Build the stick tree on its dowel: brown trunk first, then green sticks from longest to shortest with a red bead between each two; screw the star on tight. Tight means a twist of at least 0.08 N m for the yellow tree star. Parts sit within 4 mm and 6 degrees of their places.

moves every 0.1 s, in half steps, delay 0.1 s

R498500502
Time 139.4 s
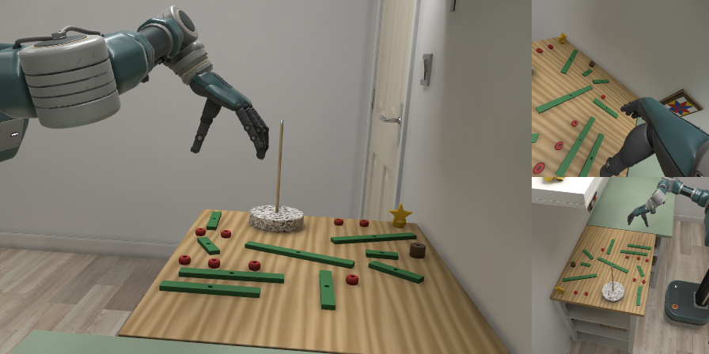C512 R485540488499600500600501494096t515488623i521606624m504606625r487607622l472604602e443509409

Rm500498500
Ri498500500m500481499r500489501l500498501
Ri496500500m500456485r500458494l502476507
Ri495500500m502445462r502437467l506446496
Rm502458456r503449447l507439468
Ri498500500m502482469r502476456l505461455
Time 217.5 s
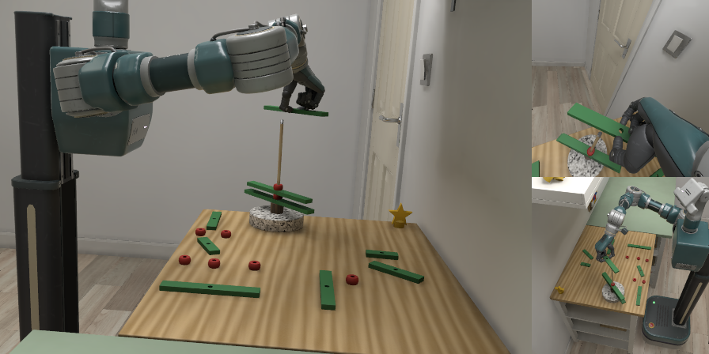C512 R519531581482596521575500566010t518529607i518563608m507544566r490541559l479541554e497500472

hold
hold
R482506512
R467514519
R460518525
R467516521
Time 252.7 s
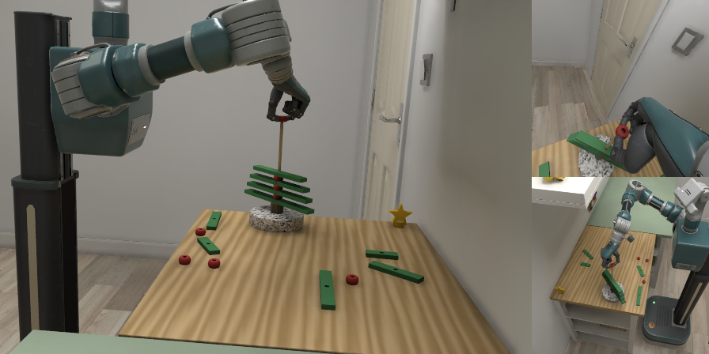C512 R511537585482596521576500565008t517530606i518562608m507545564r490542557l478541552e495489475

R497514504
Re500498500
R498504502
hold
hold
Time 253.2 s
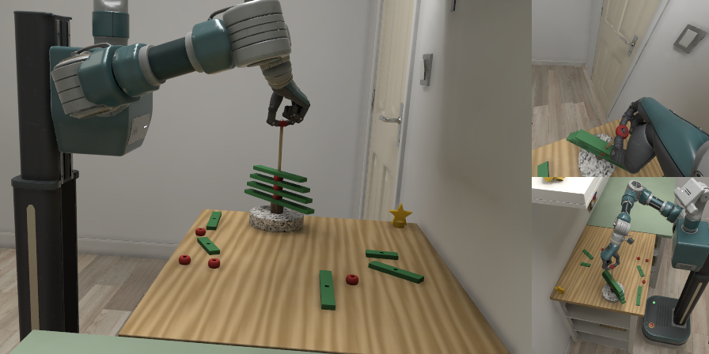C512 R511540586482596521576500565008t517530606i518562608m507545564r490542557l478541552e495489475

hold
R498520502
R498544502
R498576502
R498592502
R498598502e513550506
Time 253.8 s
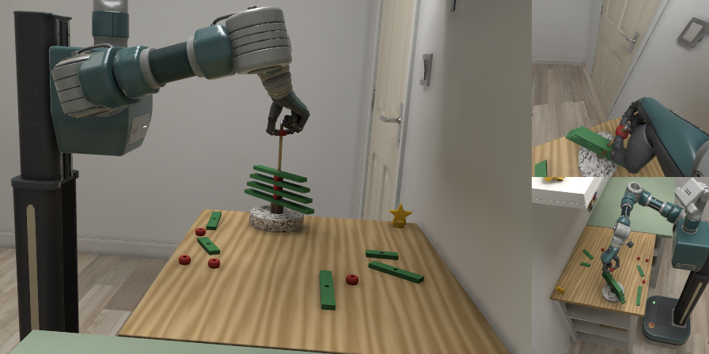C512 R511548586482596521576500565008t517530606i518562608m507545564r490542557l478541552e497494475

R498588502e511544510
R497564504
R496544501t500502499i500496499
R498522502t500501500i500499500
R498512502t500499500i500501500
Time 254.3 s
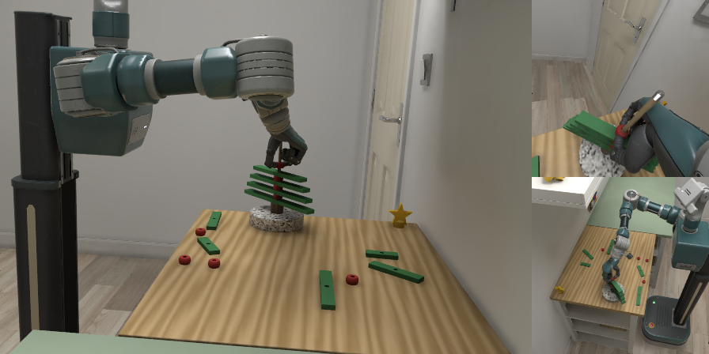C512 R511567586482596521576500565008t517530606i518562608m507545564r490542557l478541552e499504477

Rt500498500
Rt500497499i500502499
Rt500497500i500502500
Rt499494501i499507500m500500502r500499501l500499501
Rt499494501i499508500m500499505r500500503l501498503
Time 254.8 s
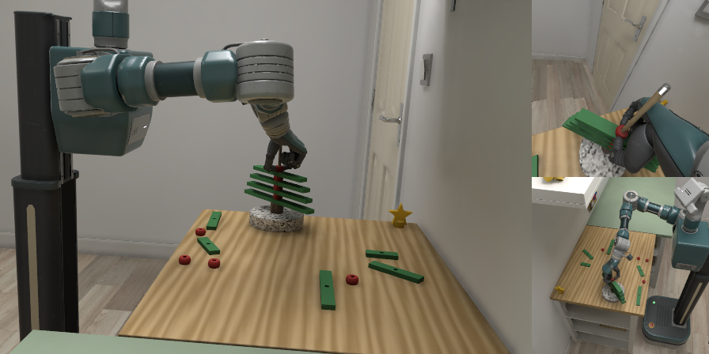C512 R511569586482596521576500565012t517527606i518565608m507545564r490542557l478541552e499505477

Rm500500506r500500504l501498503
Rm500500506r500500504l501499505
R503494496m499500505r500500503
R512484484l500500503
R528476462m500499502r500500502l500500502
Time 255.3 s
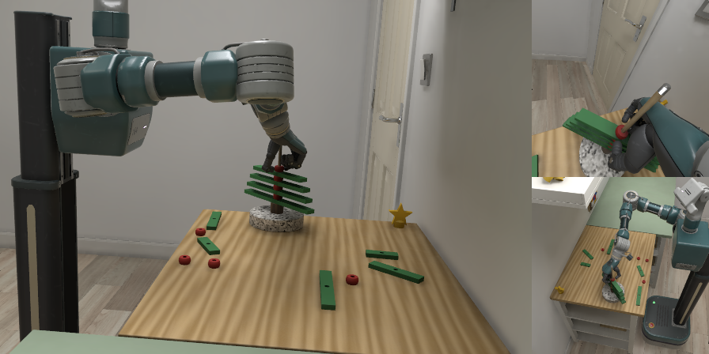C512 R511569586482596521576500565022t516521607i517572608m507544571r490542562l479539556e499505477

R544474436500502500500l500500502
R551482414500504500500m500500501
R551498400500508500500r500499501e465498422
R545514395500510500500e461506422
R543520395500510500500e457512421
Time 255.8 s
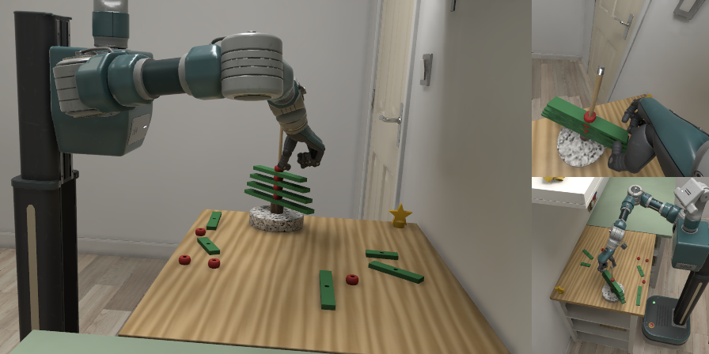C512 R522564568483596521577500563022t516521607i517573608m506544574r490542565l478539560e493503462

R539524395500510500500r500499501e456522427
R538528392498514500500e453522431
R530532391498518500500e451518436
R522536392500524500500e448518440
R516538391500528500500
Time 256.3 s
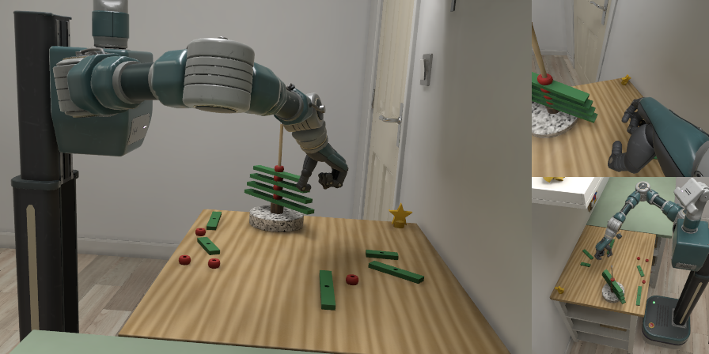C512 R533571541486596523584500554022t516521607i517573608m506544574r490540566l478539560e482507443

R510544392500530500500
R503548393498532500500
R497550394498534500500
R493550394500538500500
R491552396500540500500e435524460
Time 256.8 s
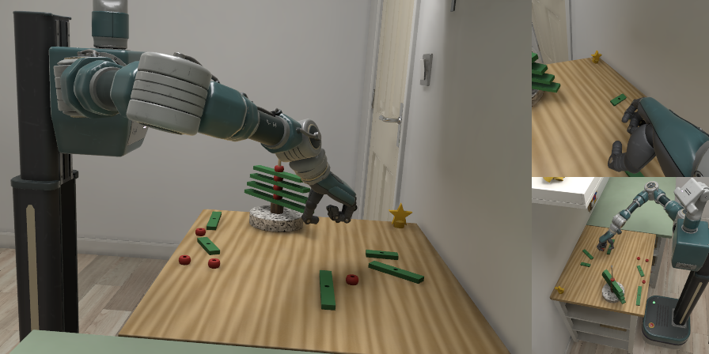C512 R536582513492596526595500530022t516521607i517573608m506544574r490540566l478539560e467513429

R488552399500538500500e440520467
R487550407498536500500
R489542422498532500500
R492530444498522500500
R497516467500514500500
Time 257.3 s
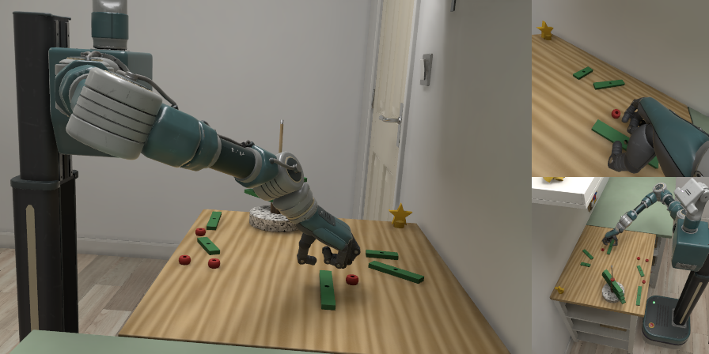C512 R534595488501596528600500498022t516521607i517573608m506544574r490540566l478539560e452519421

R498506486
hold
R498500502498500500500
hold
hold
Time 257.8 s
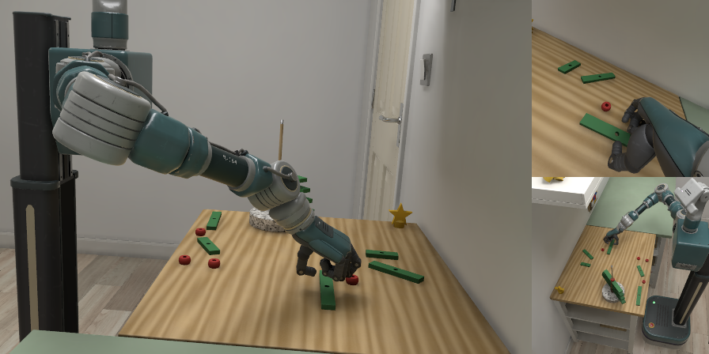C512 R533597484502596527600500492022t516521607i517573608m506544574r490540566l478539560e449521420

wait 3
R500498502
R500496502
hold
R498498502
hold
hold
R502510502
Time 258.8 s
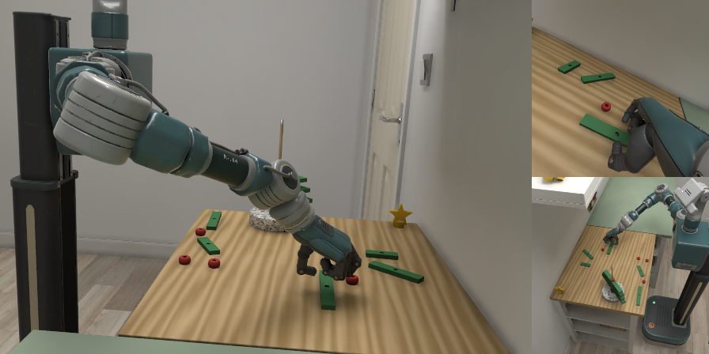C512 R534597484502596527600500492022t516521607i517573608m506544574r490540566l478539560e450520420

R504522501500498500500
R504530501
R502530500
R499522504
R498514502t500503500i500497500
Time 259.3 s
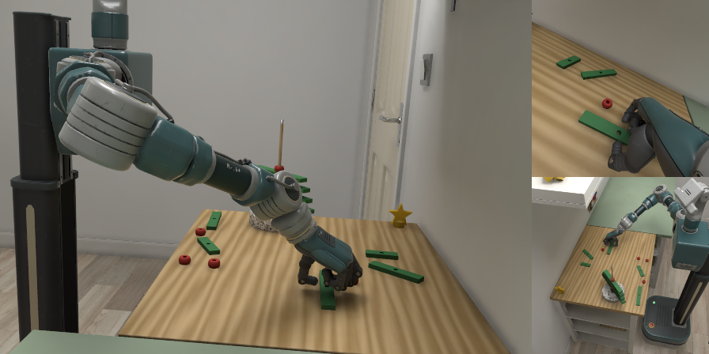C512 R534602484502596527600500493022t516521607i517573608m506544574r490540566l478539560e451523421

R498508502t501505499i501495500
Ri501495500
R500502502i501495500
Rt500502500i500495500
R498500502i500495500
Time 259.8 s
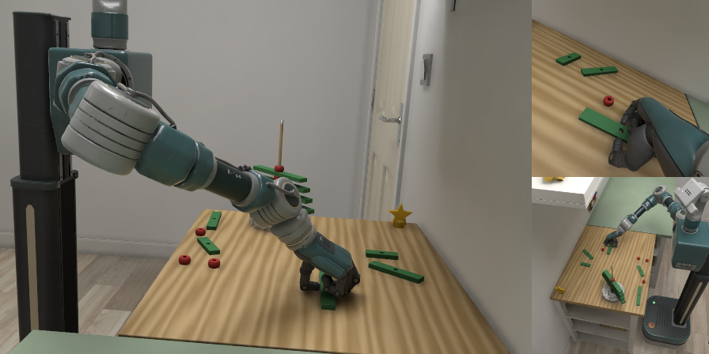C512 R535604484502596527600500493014t517526606i518567608m506544574r490540566l478539560e452524421

Rt500502500i500495500
Ri500499500
Ri500498499
Rt500503499i501496498m500500497r500500497l500500497
R497490504t500504498i501495497l501500497
R499470506t500505498i501493497m500500497r500500497
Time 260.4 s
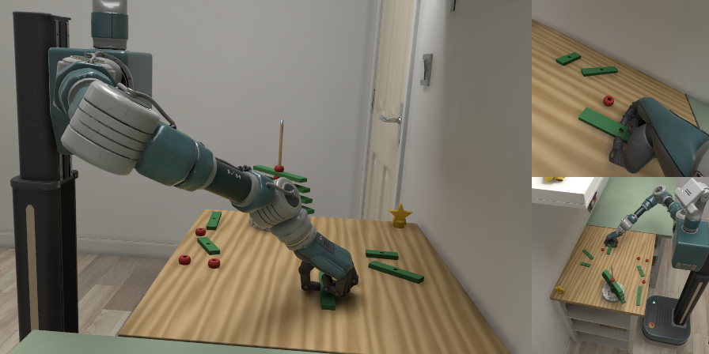C512 R534604484502596527600500493010t518528606i518563608m506544573r490540564l478539558e452524421

R501446522500498500500t500503499i501495498m500500497r500500497l501501497e504476501
R503432547500494500500t500501500i501496499m500500497e517472507
R505432576500492500500m500500497r500501497e533476513
R508440596500490500500e553482526
R509444606500488500500
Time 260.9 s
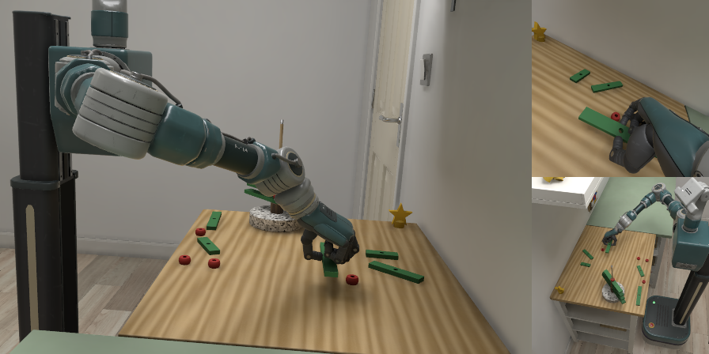C512 R535591494501596527600500497010t518529607i518564608m506544568r490541560l479540555e455519422

R510446611500488500500
R509446608500488500500
R508446610500488500500e568476550
R508446610500488498500e568474558
R510448611500488500500e567470564
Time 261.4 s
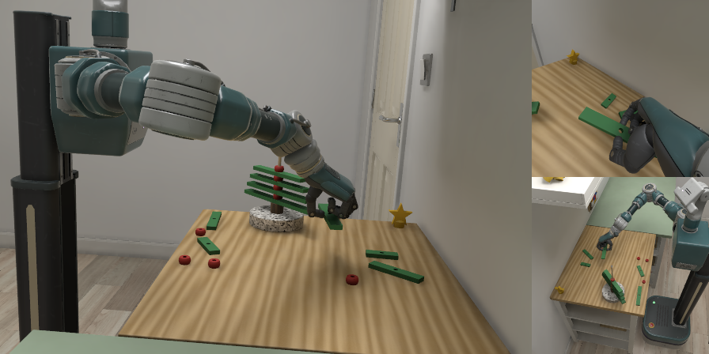C512 R538577521498596527600500507010t518529607i518564608m506544567r490541560l479540554e471515433

R509448608500488500500e561474565
R511446609500488500500e558472571
R509446608500488498500e554474574
R508446610500488498500e551474580
R504444610500486498500e545474581
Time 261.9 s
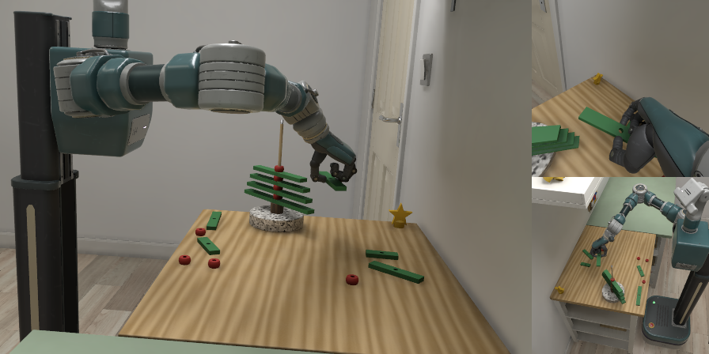C512 R540564548495596527598500518010t518529607i518564608m506544567r490541560l479540554e487507450

R499442607500484500500e537470580
R489434602500478500500e528466573
R474430593500474500500e519468561
R458426579502468500500e511470548
R444424563502464500500
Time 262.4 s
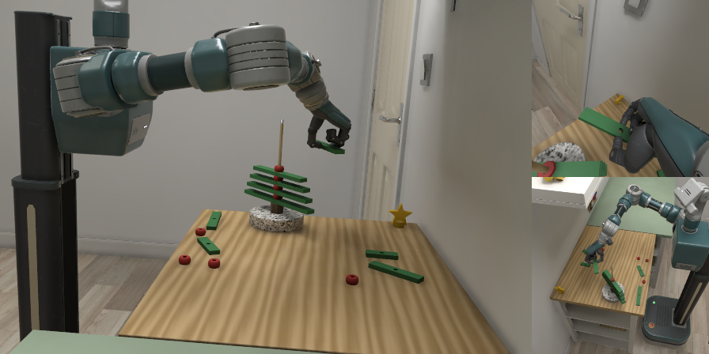C512 R537549574490596526594500535010t518529607i518564608m506544567r490541560l479540554e496499470

R433426543500460500500
R428434526500460500500
R436450511500468500500
R455466502500478500500t499502498i500495498
R474482500500486500500m500501499r500501499l500500499
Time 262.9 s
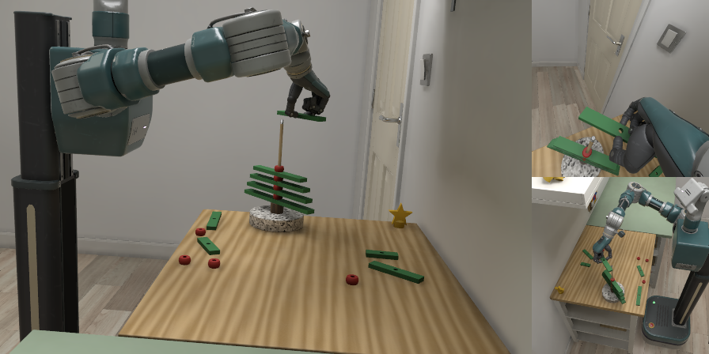C512 R523534581484596522580500560010t518529607i518564608m506544567r490541560l479540554e496493473

R484490502t499501499
R492496501500496500500t500501499i501496498
R494496501m500500501r500500501l500500501
hold
hold
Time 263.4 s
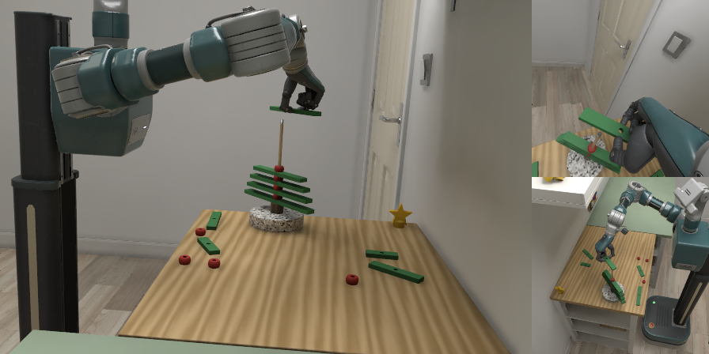C512 R519531580482596521575499566010t518529606i518564608m506544567r490542560l478540554e495493471

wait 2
R484508512
R469514522e502492512
R460518527
R464514523
R478516513500500502500
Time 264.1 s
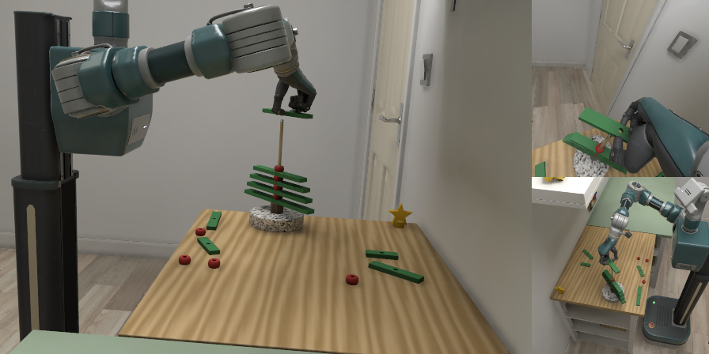C512 R513533584482596521575500566010t518529606i518564608m506544568r490542560l478540555e495492473

R491514505
R498514502
R498512502
R498508502
hold
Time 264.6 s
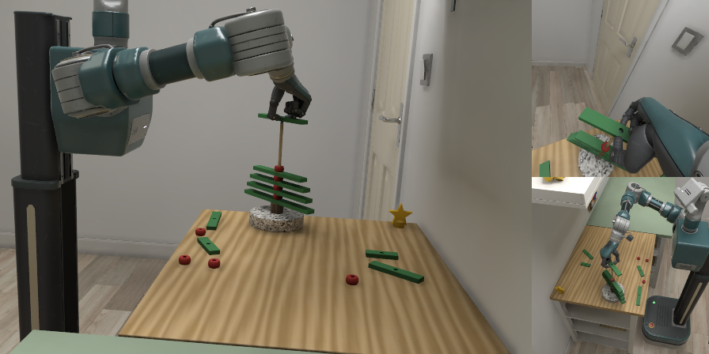C512 R511537585481596521575500566010t518529606i518564608m506544568r490542560l478540555e496493474

hold
R499506504498502498500
R499512504
R497516504
R498514502
R498510502
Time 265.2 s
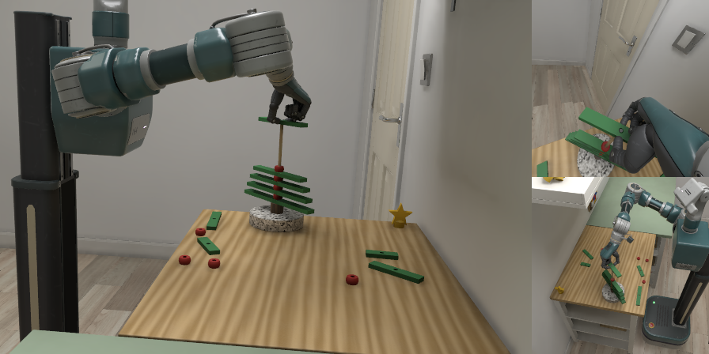C512 R512539585482596520576500565010t518529606i518564608m506544568r490542560l478540555e496494475

hold
hold
hold
R498518502
R498538502
R498566502e507530497
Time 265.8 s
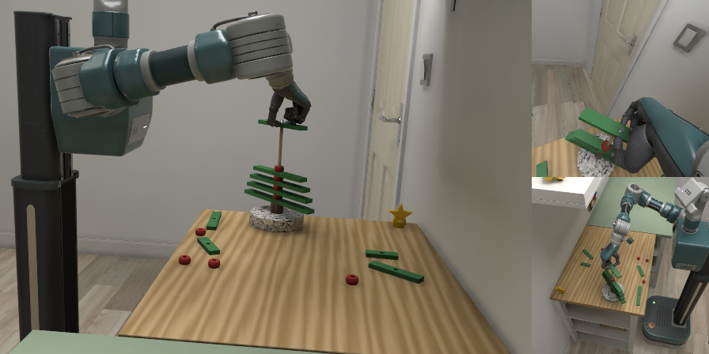C512 R511541585482596521576500565010t518529606i518564608m506544568r490542560l478540555e497495475

R500582502e508538499
R497586504
R497576504
R498556502
R498538502i500497499
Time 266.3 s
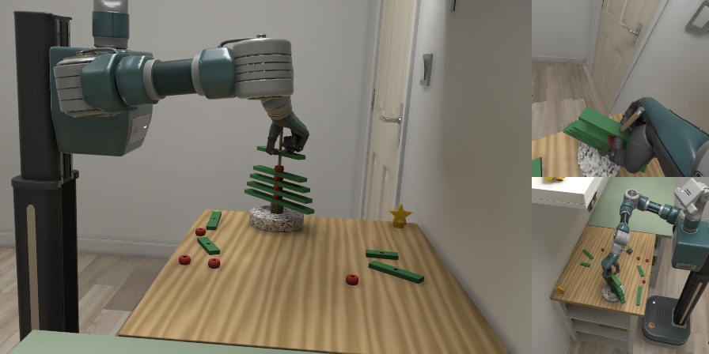C512 R511560585482596520576500565010t518529606i518564608m506544568r490542560l478540555e499505475

R498520502t500501500i500499500
R498510502t500499500i500501500
Rt500498500i500501500
Rt500497500i500502499
Rt500497500i500502499
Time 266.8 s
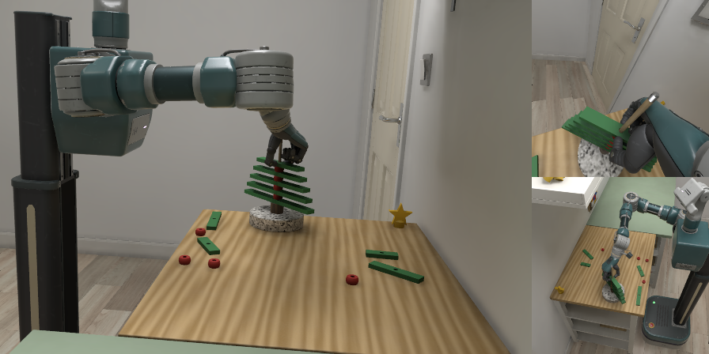C512 R511565585482596521576500565011t518528607i518565608m506544568r490542560l478540555e499508475

Rt499495500i499507499m500500501r500500501l500500501
R498500502i499507500m500499504r500499503l500499502
Rt499497500i499505500m500499505r500498503l501499503
Rr500498503l501499503
R498502502m500500503r500500502
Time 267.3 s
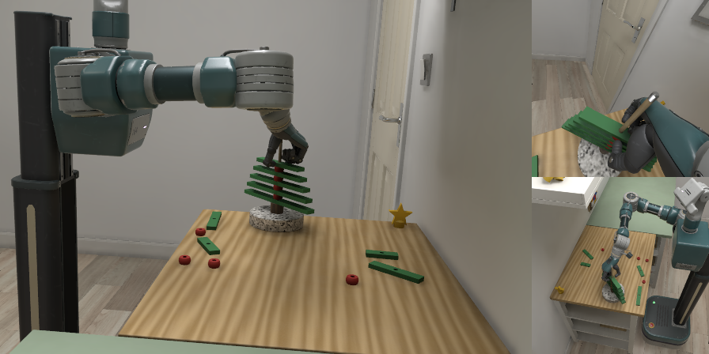C512 R512565585482596521576500565021t517522607i517572608m506543571r490541563l478539557e499508475

Rr500500502l500500502
hold
Rr500500501
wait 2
R510488489
R518476470500498500500
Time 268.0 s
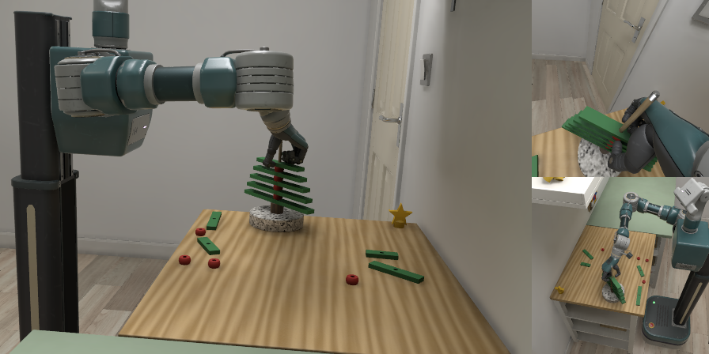C512 R511565585482596521576500565022t517521607i517573608m506543574r490540566l479539559e499509475

R518468442500492500500e477478438
R504470418500486500500e465482418
R478478402500478500500e454492402
R454492398500472500500e444506397
R442504399500468500500e437514402
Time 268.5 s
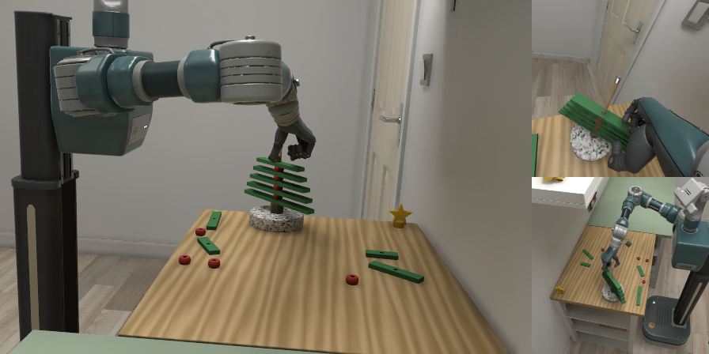C512 R513559569481596519570500572022t517521607i517573608m506543574r490540566l479539560e493505459

R442514401500470502500
R441526403500472502500
R443538405500476502500
R444552409498478502500
R448560414498482502500
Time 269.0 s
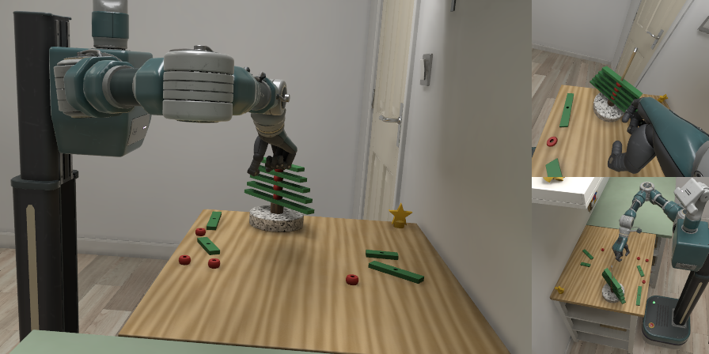C512 R500564543477596515551499586022t517521607i517573608m506543574r490540566l479539560e475511436

R449568418500484502500e417532444
R453570420500486500500
R453574422500488500500
R454578425498490500500
R458578429498490502500
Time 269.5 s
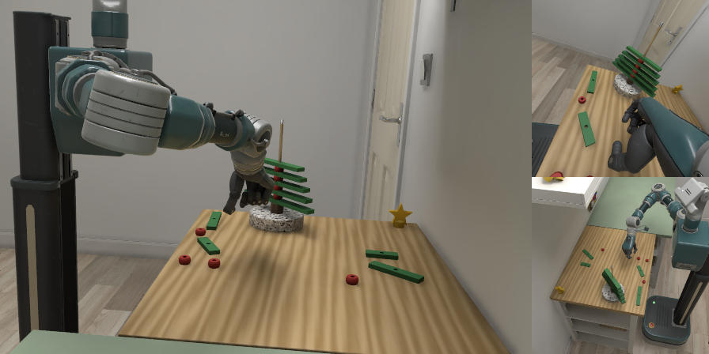C512 R488580521476596511539499592022t517521607i517573608m506543574r490540566l479539560e454519422

R463570436500492502500
R471554451500494500500
R481536467
R490518484498496500500
R495508495
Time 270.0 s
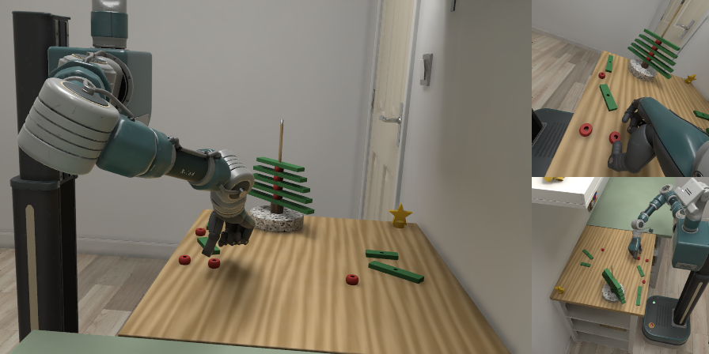C512 R480595507475596510534499594022t517521607i517573608m506543574r490540566l479539560e439523417

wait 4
R500498502
hold
R500498502
hold
hold
R501510506
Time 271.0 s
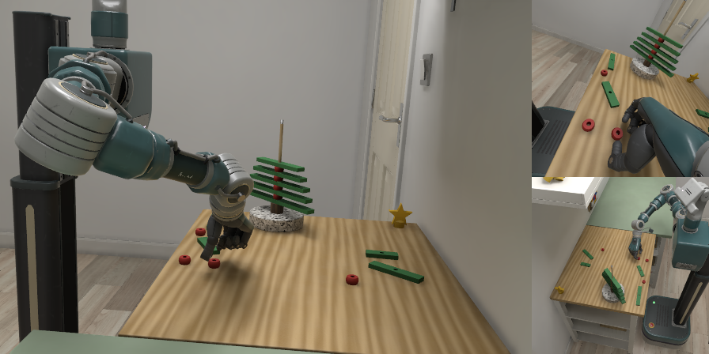C512 R479597506474596509532500595022t517521607i517573608m506543574r490540566l479539560e439523417

R501520510
R501528510
R499528508
R497522504
R498514502t500503500i500497500
